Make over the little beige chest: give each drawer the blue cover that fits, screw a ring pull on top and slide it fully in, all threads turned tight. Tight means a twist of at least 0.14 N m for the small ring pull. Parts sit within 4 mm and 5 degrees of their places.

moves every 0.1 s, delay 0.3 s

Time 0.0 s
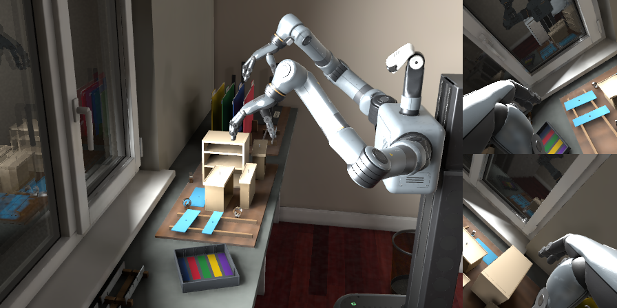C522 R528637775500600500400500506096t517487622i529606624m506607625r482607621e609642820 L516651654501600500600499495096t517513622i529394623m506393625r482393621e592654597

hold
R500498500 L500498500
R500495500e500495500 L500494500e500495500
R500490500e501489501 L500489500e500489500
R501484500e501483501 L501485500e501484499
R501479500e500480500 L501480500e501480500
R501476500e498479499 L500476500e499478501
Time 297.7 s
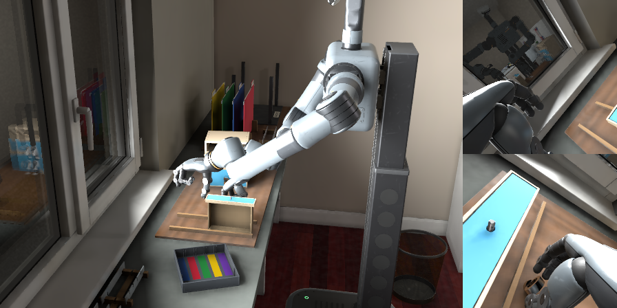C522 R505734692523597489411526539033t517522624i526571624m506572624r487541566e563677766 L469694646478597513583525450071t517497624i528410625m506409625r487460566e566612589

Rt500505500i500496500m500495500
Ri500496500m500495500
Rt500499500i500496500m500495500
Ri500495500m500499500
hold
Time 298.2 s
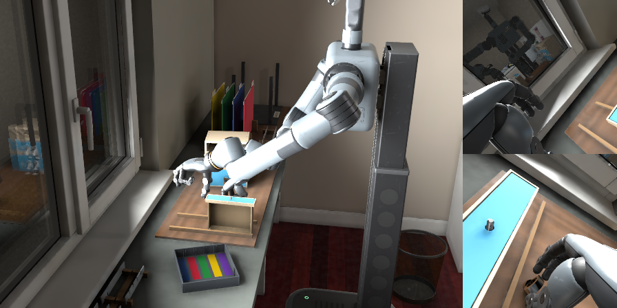C522 R505734693523597489411526539027t517525624i525568625m506568625r487541566e563677766 L469694646478597513583525450071t517497624i528410625m506409625r487460566e566612589

Ri500495500m500501500
Ri500495500
Ri500495500
Ri500495500
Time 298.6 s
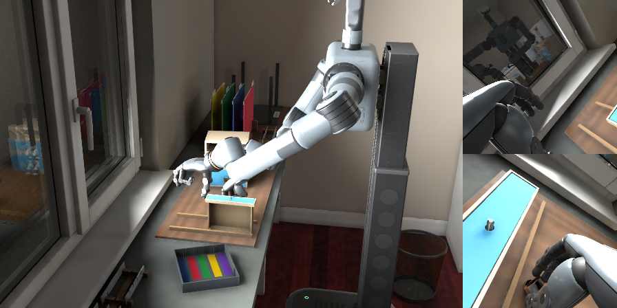C522 R505734693523597489411526539026t517523624i525564625m506567625r487541566e563677766 L469694646478597513583525450071t517497624i528410625m506409625r487460566e566612589

Ri499495500
Ri499494500
Ri499494500
Rt500508499i500497499m500496499
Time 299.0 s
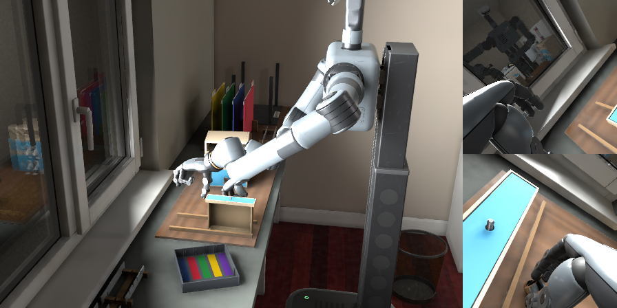C522 R505734693523597489411526539023t517523624i524558625m506567625r487541566e563677766 L469694646478597513583525450071t517497624i528410625m506409625r487460566e566612589

Rt500513498i500496498m500493498r500500497
Rt500509499i500499499m500495499
Rt500509498i500498498m500494498r500500497
Rt501510498i500497499m500493498r500500497
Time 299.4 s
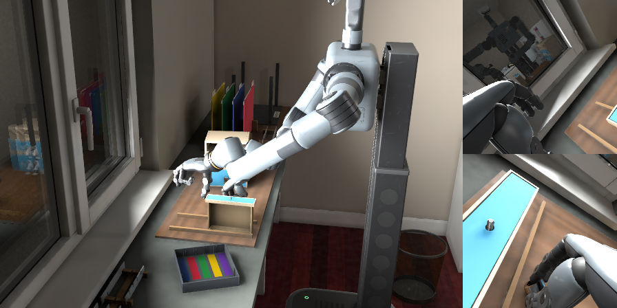C522 R505734693523597489411526539018t517525623i524552625m506566625r487541566e563677766 L469694646478597513583525450071t517497624i528410625m506409625r487460566e566612589

Ri500497498
Ri500497499r500500497
Rr500500497
R500499500 L500500498
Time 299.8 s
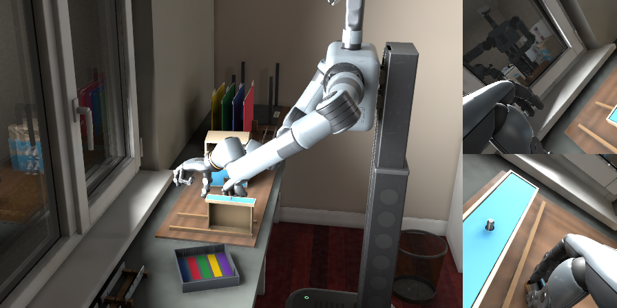C522 R505734693523597489411526539016t517526624i524552624m506566625r487541562e563677766 L469694646478597513583525450071t517497624i528410625m506409625r487460566e566612589

R500494500r500501497 L498500491
R500488500 L496499482
R500479499500499500500t500509498i500495499m500493498 L495500472
R500470496500498501500r500501499 L494500466e511512497
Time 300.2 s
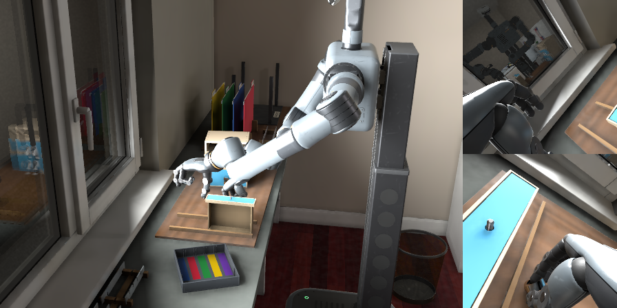C522 R505734693523597489412526539016t517527624i524552624m506566625r487541559e563677766 L469694645479597513583525450071t517497624i528410625m506409625r487460566e567613589

R499462489501496501500t500507498i500494498e487491496 L493500464e510513498
R498456481501493502500t500509497m500495498e474482495 L494500466e507511499
R496453477501491502500t501511497i500494497e464472496 L494500472
R494454476501491502500t501510497e461464494 L495500480
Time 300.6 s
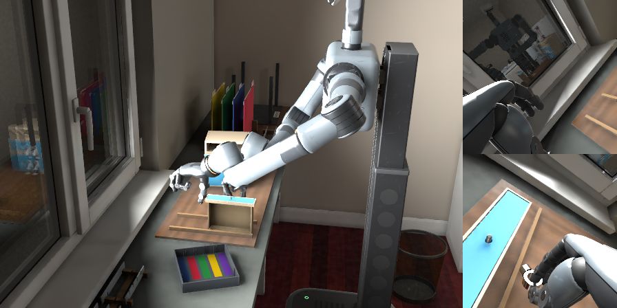C522 R505723691523597490410525537007t517532623i524550624m506560624r487542557e560675765 L466693633478597513583525450071t517497624i528410625m506409625r487460566e571617588

R493459475500490502500t502511497i499493498m500495498e465462492 L498500490
R493467475500489503500e471463491
R493484478500489503500m500494498e479470492
R492498481500489503500t502511497i499490496m500497500e485477493
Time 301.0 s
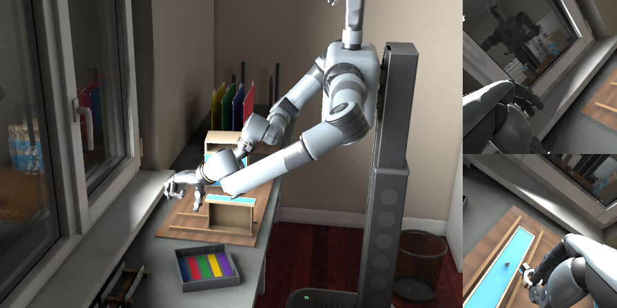C522 R502703681520598494406521525004t516533622i524549623m506559623r486542556e545661763 L464694622479597513583525450071t517497624i528410625m506409625r487460566e573620588

R493505485500491502500i499489496e491484494
R495505488500494502500t503512497e495489494
R498503493499497501500e498495497
Rt504514496i499489495m500498500
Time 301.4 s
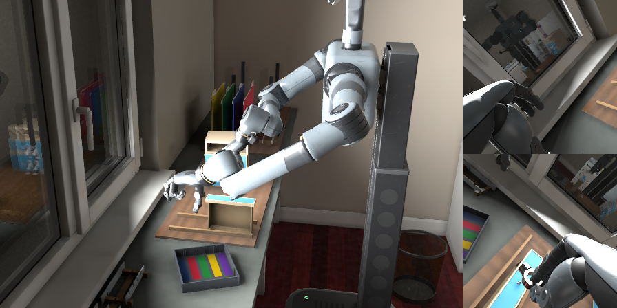C522 R499698673517598497402517511001t516535622i524549624m506555622r486542556e538652760 L464694622479597513583525450071t517497624i528410625m506409625r487460566e573620588

hold
R500499501
hold
hold
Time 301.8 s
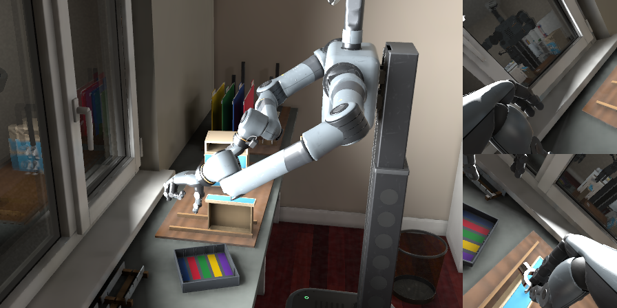C522 R498699669516599498401516505000t516535623i524549624m506554623r486542556e537649758 L464694622479597513583525450071t517497624i528410625m506409625r487460566e573620588

R500500499503494499500e494490498 L502502509501504499500t500495500i500505500m500505500
R500499499507488498500e489477496 L505504519501509497500
R500498499511482497500e486465493 L506507526501516495500i500505500m500505500
R500498499513477497500e486458490 L506508531501521493500t500496500i500505500m500505500
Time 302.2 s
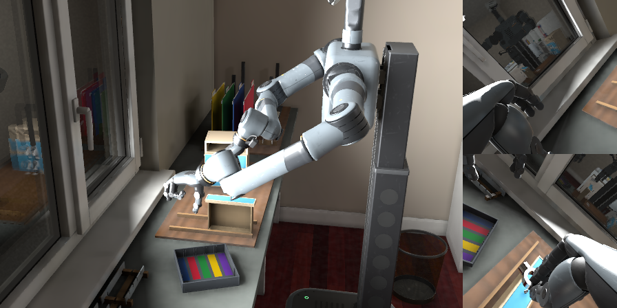C522 R498699669517599500401517502000t516535623i524549624m506553623r486542556e536647758 L465694623480597514582525448069t517496624i527411625m506410625r487460566e572620588

R500498498515474498500e489454485 L506509533501523492500t500499500i500500499m500501500
R501497498516474500500e494455481 L505509534501525492500t500491500i500504500m500504500r500500499
R502497498516474501500e499467480 L505509535500526491500t500499500i500501500m500502500r500500501
R503498498515474502500 L506509535499526491500t500493499i500505500m500504499r500499500
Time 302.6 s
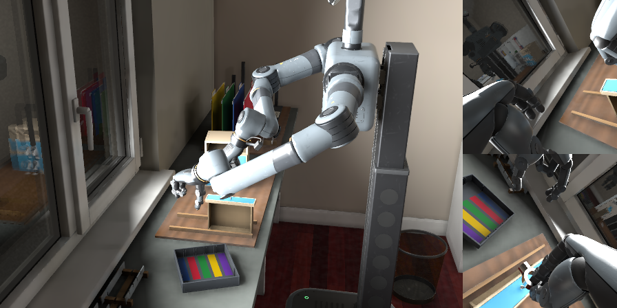C522 R498698670516596524406523474000t516535623i524549624m506553623r486542556e530630753 L468698636494598519566518427058t517491624i527417625m506416625r487460566e563624590

R503498498514473504500 L507508534498525492500t500501500i500500501m500500499r500500501
R504498499515473505500t505514496i499488495e503495491 L508507535497526492500i500499500m500499500
R505498499514474507500 L510506533496526492500
R505499499513473508500 L512506532496526492500
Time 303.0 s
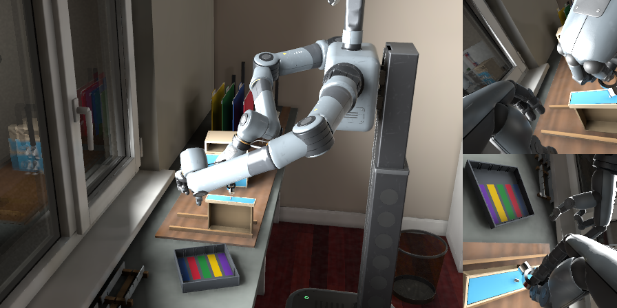C522 R498697669498587550422529445000t516535623i524549624m506553623r486542556e530620745 L471702651514598517535511407050t517486623i527419625m506419624r487460567e549633597

R504500500512474509500e500503501 L514506530495524493500t500501500
R504500500511474511500i499488495m500500501e499514507 L516505528495522494500
R505501501510473512500e498516510 L514504525496517496500
R504501502509474513500e497515514 L510503520497511497500
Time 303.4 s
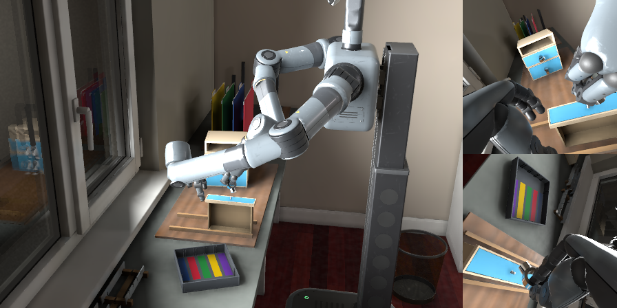C522 R498696669470575559442535426000t516535623i524549625m506553623r486542556e531618743 L476705663528596504502504400054t517488624i527418625m506418624r487460567e538637606

R504501501508474514500e498520519 L506501512499506498500
R504502501507473514500e499524522
R503503502506473515500e499521526 L500500500
R503503503504474515500
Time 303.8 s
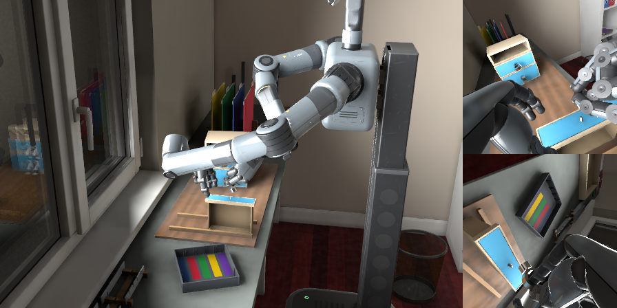C522 R499696669431555548471540413000t516535623i524549625m506554624r486542556e530626750 L482707673534594492479499402054t517488624i527418625m506418624r487460567e529639614

R502503504502475515500
R500503504501476514500
R500504504500481511500
R500502503499487508500
